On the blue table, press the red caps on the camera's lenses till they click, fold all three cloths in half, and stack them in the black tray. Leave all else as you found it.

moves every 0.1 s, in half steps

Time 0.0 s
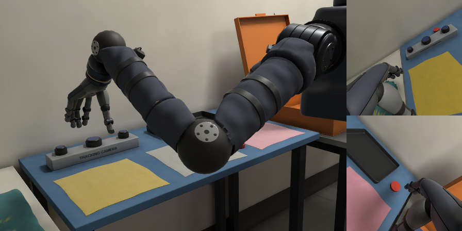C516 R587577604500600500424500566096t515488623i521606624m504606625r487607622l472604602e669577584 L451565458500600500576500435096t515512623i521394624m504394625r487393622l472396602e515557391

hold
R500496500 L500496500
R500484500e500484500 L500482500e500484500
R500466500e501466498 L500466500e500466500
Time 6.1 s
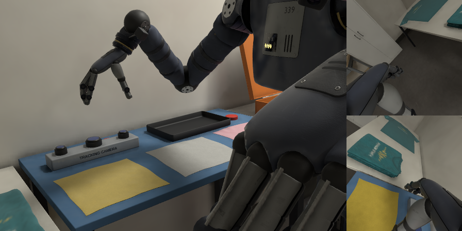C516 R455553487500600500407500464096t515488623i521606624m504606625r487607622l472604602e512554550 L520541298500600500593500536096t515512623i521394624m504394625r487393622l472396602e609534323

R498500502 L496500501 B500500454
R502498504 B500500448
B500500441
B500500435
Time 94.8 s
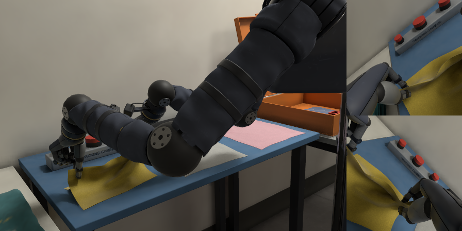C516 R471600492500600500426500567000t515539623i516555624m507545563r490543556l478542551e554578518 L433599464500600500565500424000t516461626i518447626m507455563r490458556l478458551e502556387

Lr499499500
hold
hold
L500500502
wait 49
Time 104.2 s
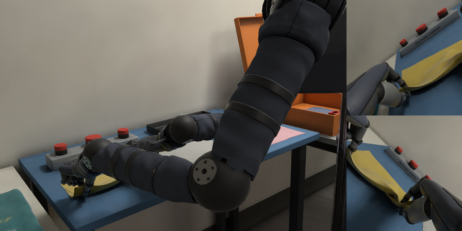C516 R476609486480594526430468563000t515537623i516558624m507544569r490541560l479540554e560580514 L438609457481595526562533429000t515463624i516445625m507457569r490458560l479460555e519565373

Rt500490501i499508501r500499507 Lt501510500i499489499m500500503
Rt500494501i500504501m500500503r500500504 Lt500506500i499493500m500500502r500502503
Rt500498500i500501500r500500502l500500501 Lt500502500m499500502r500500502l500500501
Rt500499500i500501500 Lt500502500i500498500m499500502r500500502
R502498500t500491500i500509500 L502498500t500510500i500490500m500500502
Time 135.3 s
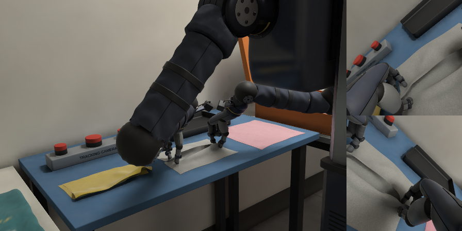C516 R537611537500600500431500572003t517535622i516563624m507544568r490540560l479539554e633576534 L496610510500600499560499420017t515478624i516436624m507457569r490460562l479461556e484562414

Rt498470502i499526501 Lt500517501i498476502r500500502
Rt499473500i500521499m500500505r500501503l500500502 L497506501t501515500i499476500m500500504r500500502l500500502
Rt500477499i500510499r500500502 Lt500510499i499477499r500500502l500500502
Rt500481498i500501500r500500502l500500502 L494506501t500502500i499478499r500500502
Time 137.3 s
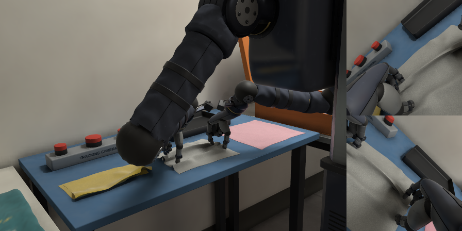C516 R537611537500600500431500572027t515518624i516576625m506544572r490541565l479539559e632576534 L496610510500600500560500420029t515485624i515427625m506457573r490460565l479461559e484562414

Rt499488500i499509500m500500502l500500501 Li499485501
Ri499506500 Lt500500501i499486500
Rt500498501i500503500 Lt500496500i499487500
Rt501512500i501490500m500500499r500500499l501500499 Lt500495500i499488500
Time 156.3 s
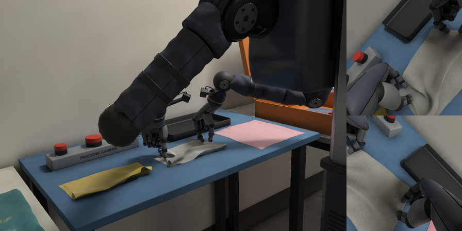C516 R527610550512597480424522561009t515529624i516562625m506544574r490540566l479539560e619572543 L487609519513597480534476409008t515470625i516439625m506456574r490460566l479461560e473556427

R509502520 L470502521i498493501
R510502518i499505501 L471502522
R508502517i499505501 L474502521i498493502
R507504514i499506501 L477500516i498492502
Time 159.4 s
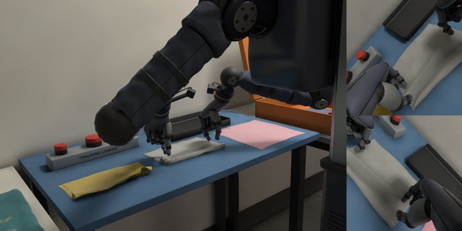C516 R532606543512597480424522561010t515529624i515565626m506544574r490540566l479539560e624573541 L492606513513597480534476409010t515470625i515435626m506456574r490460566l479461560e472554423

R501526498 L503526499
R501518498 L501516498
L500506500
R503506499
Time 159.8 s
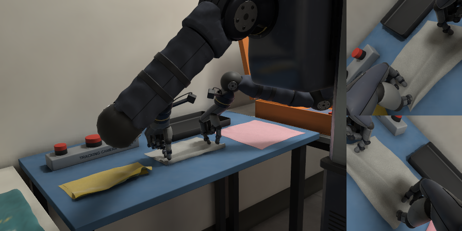C516 R532610542512597480424522561010t515529624i515564625m506544574r490540566l479539560e624574540 L492609513513597480534477409010t515470625i516436625m506456574r490460566l479461560e473555422

Li499500500
L501504498
R509506489 L507504490
R518506476 L514504478
R526506467 L521504471
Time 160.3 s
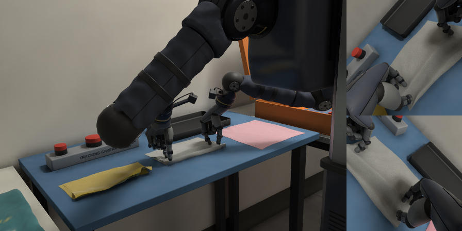C516 R534609541512597480424521561010t515529624i515565625m506544574r490540566l479539560e626574539 L493609512513597480534477409010t515470625i515435625m506456574r490460566l479461560e473555421

R528506464 L523504467
R528506464 L523504467
R527506465t500499500 L522504469
R524506466t501504499i501494498r500500499l500500499 L522504469
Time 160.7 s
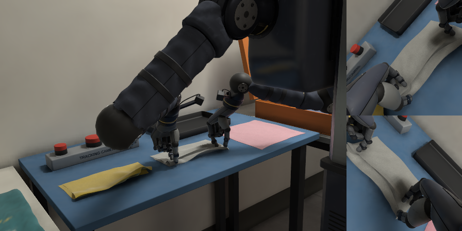C516 R539609533512597480424521561010t514529624i515565626m506544574r490540566l479539560e631576536 L498609506513597480534477409010t515470625i515436625m506456574r490460566l479461560e474554416

R522508469t502509498i502489497m500500497r500500497l501500497 L518504471
R515506481t501515496i502485495e511500498 L512502482
Rt501512496i502488496m500500497r500500497l501501497 L505504492
Rt499492503i498509503m500500503r500500502l500500502
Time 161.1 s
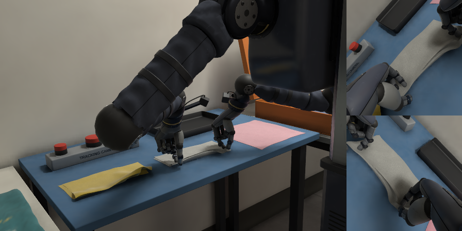C516 R542610529512597480424522561000t516539622i517554622m506544571r490540563l479539557e633576535 L501609502513597480534477409010t515470625i515436625m506456574r490460566l479461560e475553413

R500500500t499489503i498512504m500500502r500500502l500500502
Rt499488503i498513503m500500502
Rt500496501i498512503m500500501r500500502l500500501
Ri498511502
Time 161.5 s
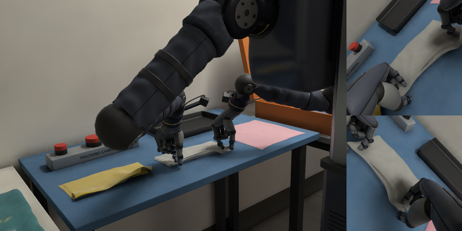C516 R542610529512597480424522561009t515528625i516560625m507543574r490540566l479539559e633576535 L501609502513597480534477409010t515470625i515436625m506456574r490460566l479461560e475553413

Rt500502500i498511502
R499494502i498511502 L500494500
R499476502i498512502 L499478497i500500501
R502458504 L502458501
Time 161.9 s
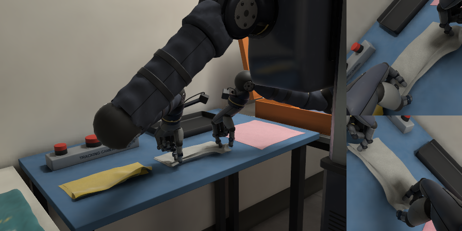C516 R542606529512597480424522561013t515529625i514571627m507543574r490540566l479539559e632576535 L501606501513597480534476409010t515470625i515435626m506456574r490460566l479461560e474552413

R508446505i500497499 L507444507502500501500i500501500
R520446517503502499500t500493500i501500499 L520444517502498501500t500506499i500494499
R538460537504502500500t500485500i501508499 L539458535502494504500t500515499i500486499
R556476553505502503500t500478500i501518500 L558476554504490505500t500522500i500478500e530558579
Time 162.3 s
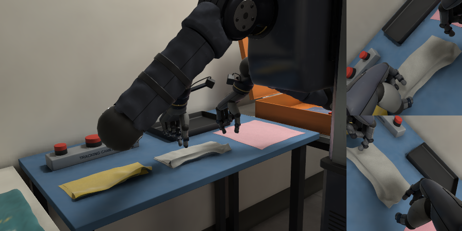C516 R548596535511598482424520562024t515520625i515575626m507543574r490540566l479539559e634574539 L507596507512598482538479410023t515480624i515426625m506456574r490460566l479461560e474555420

R569486566507502504500t500474500i500523500 L572486566506488506500t500526500i500474500
R573490571507502504500 L577490569506488506500
R575492572507502504500t500490499i500509499 L577490569506490506500
R574492569507502504500e600444519 L575490568507490507500
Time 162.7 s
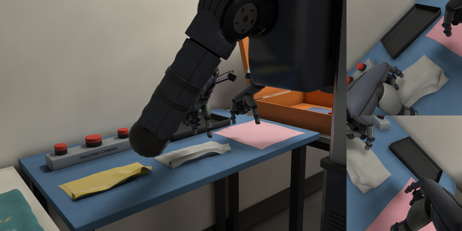C516 R564594551508599487425514564056t515498625i515595626m506543574r490540566l479539559e654566544 L523593523509599487546485413056t515502624i515404625m506456574r490460566l479461560e486569441

R574492569507504504500 L577492569507488507500
R573492571509504504500 L577492569507488504500
R574492569509502504500 L577490569508488505500e568510589
R574492569507502504500 L577490569507488507500e568502587
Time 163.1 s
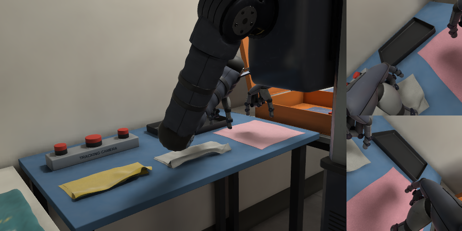C516 R580592567504600493426508567056t515498624i515596625m506543574r490540566l479539559e675551546 L540591539505600493555492417057t515502624i515404625m506456574r490460566l479461560e501574462

R575492572507504504500 L575492568507488507500e574496581
R571494570507504504500 L574496567507488504500e570490572
R567502562507502504500 L570502562507490504500e549476572
R555516552507502504500 L556516550507492504500e520468565
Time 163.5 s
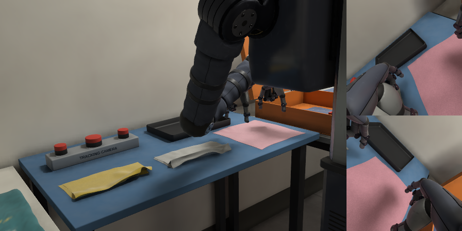C516 R596592582501600498427502568057t515498624i515596625m506543574r490540566l479539559e689531546 L556591553501600498562498421057t515502624i515404625m506456574r490460566l479461560e515571479

R535534534 L536534533505494503500e498472547
R517542518503500499500 L517542518e489478528
R507540507 L506538506e483484515
R502528501 L500528500e485490509
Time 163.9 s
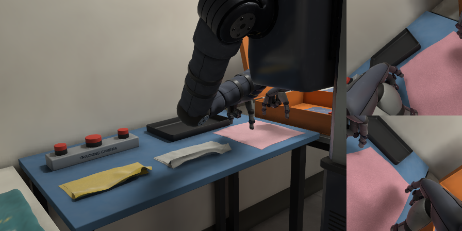C516 R599600586500600500427501569057t515498624i515596625m506543574r490540566l479539559e691530545 L559600557500600500564500423057t515502624i515404625m506456574r490460566l479461560e514566487

Le493496503
R500502500
hold
L500500500
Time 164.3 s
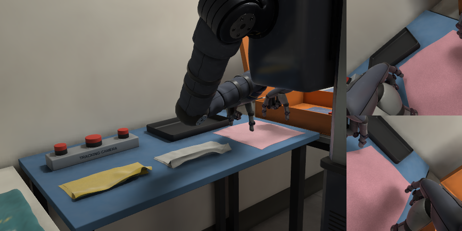C516 R599601586500600500427500569057t515498624i515596625m506543574r490540566l479539559e691531544 L559600557500600500563500423057t515502624i515404625m506456574r490460566l479461560e513565487

R498506499 L500508500e498498503
R498522499 L500522500e491492506
R500534500t500497500i500502500 L498532499t500503500i500498500e486488510
R500534500 L497534501e485486512
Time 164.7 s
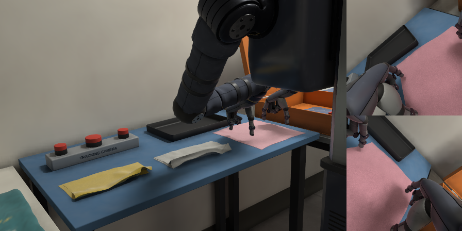C516 R599606586500600500427501569059t515496624i515597625m506543574r490540566l479539559e690534543 L560606557500600500563500423059t515504624i515403625m506456574r490460566l479461560e511564488

R500530500i500502500 L497532501t500502500i500498500e489490510
R499526502 L500528500e497498501
R498520499 L501520498e502502497
R498510499
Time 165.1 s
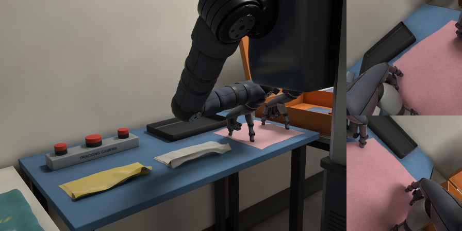C516 R599611586500600500427500569061t514494624i515598625m506543574r490540566l479539559e688538542 L559611557500600500563500423061t515505624i515401625m506456574r490460566l479461560e510563489

R501506498
hold
Rt501501500 Li500501500
hold
Rt502501501 L500504500
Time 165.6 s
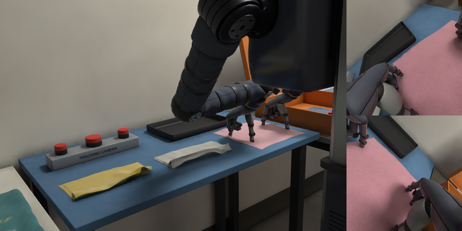C516 R599611586501600500427501569061t514495624i515599625m506543574r490540566l479539559e688538542 L559611557500600500563500423061t515505624i515401625m506456574r490460566l479461560e510563489

Li500502500
Rt502502501 L500504500i500502501
hold
hold
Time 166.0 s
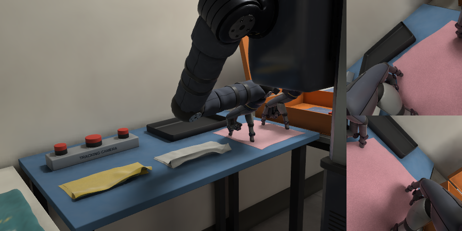C516 R599611586501600500427501569061t514495625i515599625m506543574r490540566l479539559e688538542 L559611557500600500563500423061t515505624i515401625m506456574r490460566l479461560e510563489

hold
Rt501504500i500495500 Lt501498500i501503500
Lt501481502i501517502m500500499r500500499l500500499
Rt501506501i501493501 Lt502462499i502537500m500500497r500500497l500500497
Rt502527501i502474501m500500498r500500498l500501498 Lt503449493i504550494l501500497
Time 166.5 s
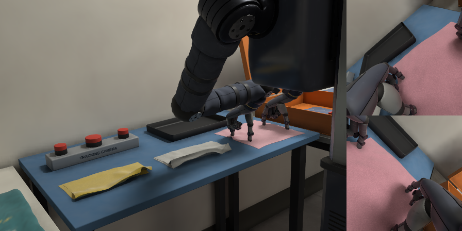C516 R599611586501600500427501569058t514496624i515595625m506543574r490540566l479539559e688538542 L559610557500600501563501423033t515485626i515418627m506456572r490460564l479461558e510563489

Rt503543498i503459497m500500497r500500497l501500497 Lt502461493i503539494m500500497r500500497
Rt504550493i504453492m500500497l501500497 Lt504459481i506543480m500500497r500500497l501499497
Rt504548486i504461485m500500497r500500497l501500498 Lt502478490i503523488m500500497
Rt504544483i503476487m500500497r500500497l500500498 Lt502483493i503519491l500500499
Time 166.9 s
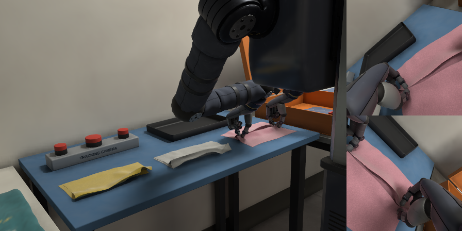C516 R599611585501600500427501569000t516534622i519550619m507544570r491540563l479539556e688538542 L560610557500600500563500423000t516458620i517443623m506456569r490460561l479460555e510563489

Rt502523491i501488495m500500497l500500498 Lt500499500i500505498m500500501r500500501l501500501
Rt501512497i499497501m500500497r500500497l500500498 Lt499518503i499486502m500501504r500500502l500500502
Rt500505499i498504503m500500497l500501498 Lt499526504i499478503m500500505l500500502
Rt499503500i496505503m500500497r500500497l500501498 Lt499527503i499476502m500501503r500500502
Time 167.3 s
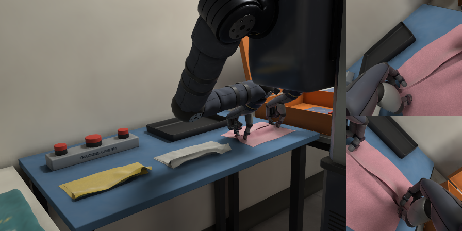C516 R599611585500600500427500569000t516535622i518553622m507544566r491540559l479540553e688538542 L560610557500600500563500423014t515474623i516434624m506457573r490460563l479460557e510563489

Rt500502500m500500497l500501498 Li499478502m500500502r500500502l500500502
Rt500500501i499503502m500501498r499501498 Lt500513500i499482500r500500502
Ri499502501m500501500r499502500l500501500 Lt500509500i499485500r500500502l500500502
Rt500499501i499502501m500500502r499502501l500500502 Li499487500
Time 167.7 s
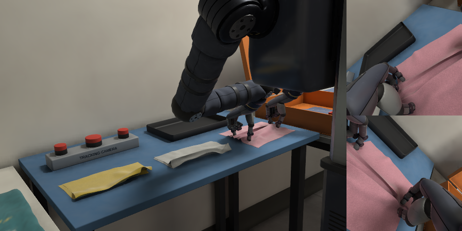C516 R599611585500600500427500569000t516535623i516556624m507544564r490541558l479541552e688538542 L560610557500600500563500423036t515488624i515418625m506457574r491460565l479461559e510563489

Ri499502501m500499504r500501503 L496506502t500503500
Rt500499501i500502501m500500502r500500502 Lt500493501i499506501
Rt499495501i499505501m500500502r500500502l500500502 Lt500488501i500512501
Rt499491501i499510501m500500502r500500502l500500503 Lt500488500i500512500
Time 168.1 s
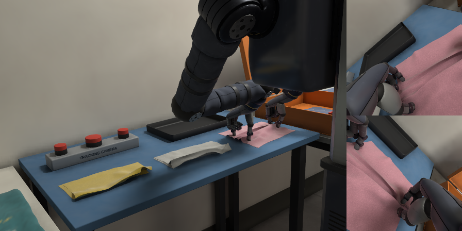C516 R599611586500600500427500569002t516534624i516559625m507544568r490541561l478541555e688538542 L560610557500600500563500423033t514486625i514420626m506457574r491460566l479461559e510563489

Rt499489501i499511501m500498505l501499505 Lt501501500i501504500
Rt499488501i499511500r500500502l501498503 Lt501483497i502517497m500500499r500500499
Rt499487501i499510500m500499503r500500502l501499503 Lt503466490i504533490m500500497r500500497l500500498
R503508499500502500500t499487501i499509500m500501502r500500502 Lt505452481i507546480
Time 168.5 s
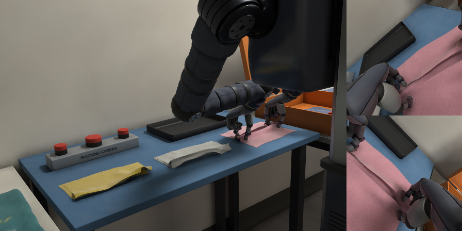C516 R599611586500600500427500569012t515529623i515570625m507542572r490541563l479539559e688538542 L559611557500600500563500423000t516465621i517445620m506457572r491460564l479460558e510563489

Rt500487502i500506501r500500502l500500501 Lt505459482i506534483m500500497r500500497l501500497
R504506498t500487502i500504501 Lt503476490i504520492m500500497r500500497
Rt500499502i500495501m499501501r500499502 Lt504472486i504524488m500500497l501499498
Rt500502501i500490500 Lt505468483i506527484m500500497r499500497l500500498
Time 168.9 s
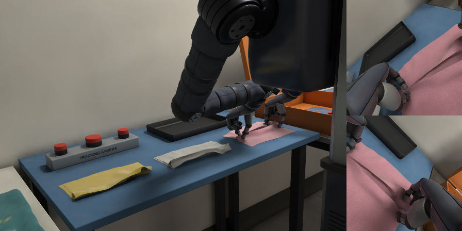C516 R599610586500600500428499569016t515526624i515572626m506543574r490541566l479539560e688539542 L559611557500600500563500423000t516462621i517447621m507457568r491460561l479460555e510563489

Rt500503501i500493500 L500502500t504469485i505526486m500500497l500500498
Ri500495499 L499502502t503473488i504522489m500500497r500499497l500500498
Rt501515496i502484495m500500499r500500499l500500499 Lt502479491i503518492m500500497l500499498
Rt503530488i505469487m500500497r500500497l501500497 Lt502485496i502513496m500500497r500499498l500499498
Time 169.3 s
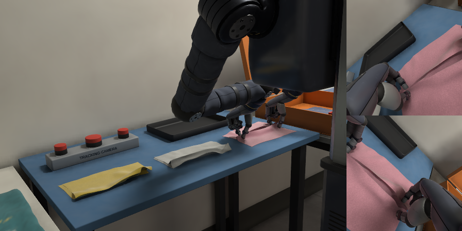C516 R599611585500600500428500569004t515531624i516557623m506544573r490540566l479539559e688538542 L560610557500600500563500423000t516462622i518446622m507457565r491459558l479459553e510563489

Rt504537483i506466483 Lt501491498i501507498m500499498r499499498l500499498
R499504502t503526488i504480490m500500497r500500497l501501497 Lt500494499i499504499
Rt502522491i502484493m500500497r500500497l501500497 Lt500496499i499503500m500499499r500499499l500499499
Rt501517493i501488495m500500497l500500498 Lt500498500i499501501m500499500r500498500
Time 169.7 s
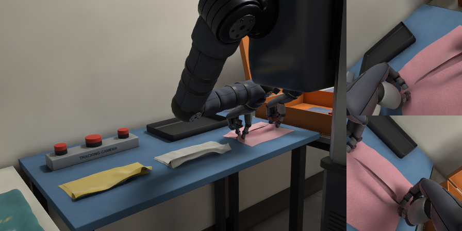C516 R599611586500600500428500569000t516537623i517553622m506544569r490540561l479539555e689538542 L560610557500600500563500423000t515462623i516445624m507455563r490458556l478458551e510563489

Rt501512496i501492498m500500497r500500497l500500498 Lt500499500i500500501m500500501r500499501l501500501
Rt500508498i500496499m500500497l500500498 Lt500500501i500499500m500500503r500500503l501501502
Rt500507499i500497500m500500497r500501497l500501498 Lt500499500i500499500m500501504r500501504l501502503
Rt501513496i502491497m500500497l500501498 Lt501494498i501505498m500501504l500501503
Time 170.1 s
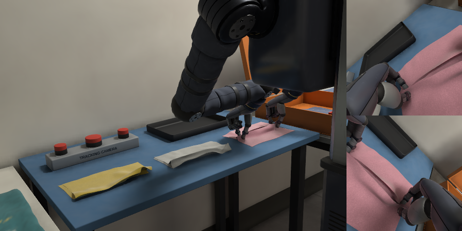C516 R599611586500600500428500569000t516537623i517554624m506544566r490541558l479540553e688538542 L560610557500600500563500423000t515463623i516445624m507456566r490458559l479460553e510563489

Rt501514495i502490496m500500497r500501498 Lt502488496i502511496m500500501r500500501l500500501
Rt501515495i502489496r500501498l500501499 Lt501486495i502513495m500499498r500499498l500499499
Rm500501498l500501499 Lm500500497l500499498
Rr499501499 Lm500500497r500499497l500499498
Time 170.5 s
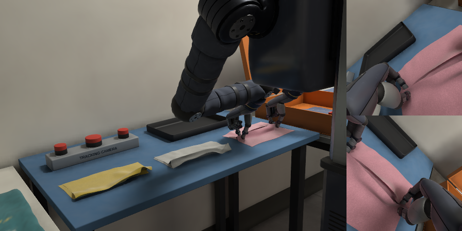C516 R599611586500600500428500569000t516537624i517553624m506545563r490542556l478541551e689538542 L560610557500600500563500423000t515462623i516446624m507456565r490458558l478459553e510563489

Rr499502499 Ll500499498
Rt501516495 Lt502486495m500499498
Ri502489495 Lr500500499
L498502499
R499494502t501516494i501488495 L499492502
R499480502i501488495 L499478502i502513495
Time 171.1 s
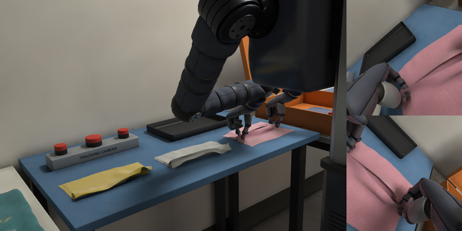C516 R599610586500600500428500569000t516537624i517553624m506545563r490543556l478541551e689538542 L559610557500600500563500423000t515462623i516445624m507455563r490457556l478458551e510563489

R498466499 L501462503
R499456497 L502454501e491480521
R499460497 L503460499e489474524
R498470499 L500472500e491478521
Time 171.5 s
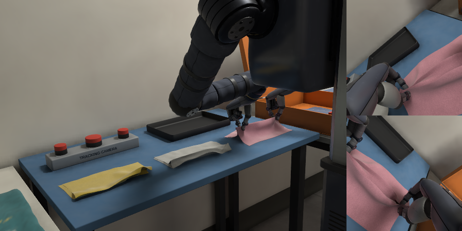C516 R599602585500600500428500569000t515538624i517553624m506545563r490543556l478541551e690533544 L560601557500600500563500423000t515462623i516446624m507455563r490457556l478458551e508559493

R500484500 L502484501e495486511
Le500494504
hold
hold
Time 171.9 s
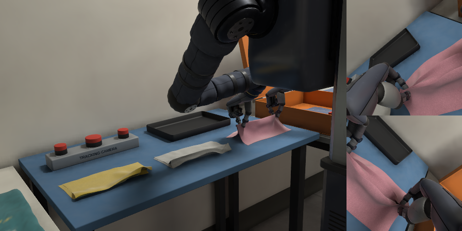C516 R599600586500600500428500569000t515538624i517553624m506545563r490543556l478541551e691531544 L560599557500600500563500423000t515462623i516446624m507455563r490457556l478458551e508557494

R498500499 L498500499
hold
R496494502 L496494502
R493478510503498502500 L493480510503500502500
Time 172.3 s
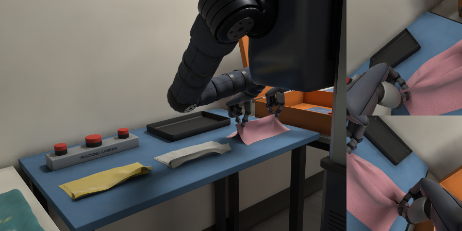C516 R598599586500600500428500569000t515538624i517553624m506545563r490543556l478541551e690531545 L559598558500600500563500423000t515462623i516446624m507455563r490457556l478458551e507557494

R487460520507498504500 L487462520507500504500e490478520
R480446527508500505500 L480446527508500505500e481456533
R476442534509502508500 L476442534510498507500e479452532
R472450539512500510500 L472452539511500509500e486462522
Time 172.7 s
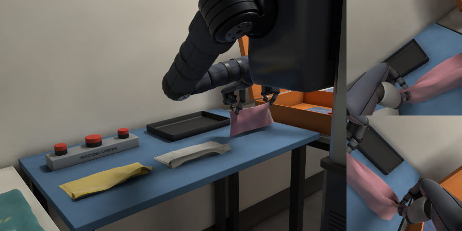C516 R593587593494600507428491569000t515538624i517554624m506545563r490543556l478541551e690529547 L555587565495600507564509423000t515462623i516446624m507455563r490457556l478458551e504549500

R470462543513500509500 L470464543512500510500e489474514
R469474544513500509500 L469476544515500510500e489480510
R469486544515500510500 L466486545515500510500e488482507
R465494547517500511500 L465494547515500510500e491486506
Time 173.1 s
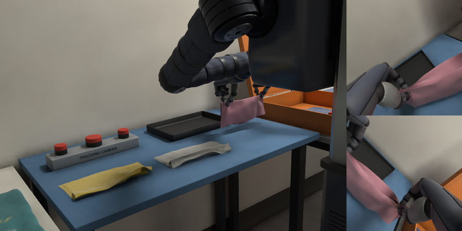C516 R586582603487598518429478567000t515538624i517554624m506545563r490543556l478541551e685535548 L547582575487598518562522425000t515462623i516445624m507455563r490457556l478458551e502544502

R465500547516500513500 L468500546517500511500e494490506
R470502543514500511500 L470504543515500510500e497496501
R480508530513500509500 L479506529513500509500e503508495
R497516505508500505500 L495516504508500505500
